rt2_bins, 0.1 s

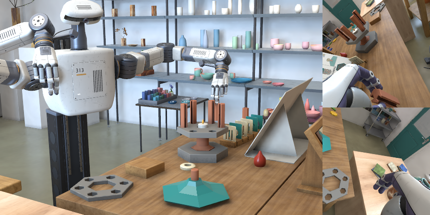R 452 -312 320, 0 0 -100, 93 -36 0, 67, tips 15 6 124, 24 88 125, 7 88 126, -10 41 66, -21 39 59. L 307 579 136, -1 1 -100, -59 81 1, 21, tips 15 -28 124, 24 -64 125, 6 -64 125, -10 -41 59, -22 -40 53. Base. Camera 1775 -895 547, -77 60 -21, 62 79 -2

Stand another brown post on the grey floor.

0 128 128 128 128 128 128 75 128 128 128 128 128 128 128 128 128 128 128 128 128 128 128 137 114 137 127 128 129 237 128 128 128 128 128 128 128 128 128 128 128 127 128 128 128 128 128 128
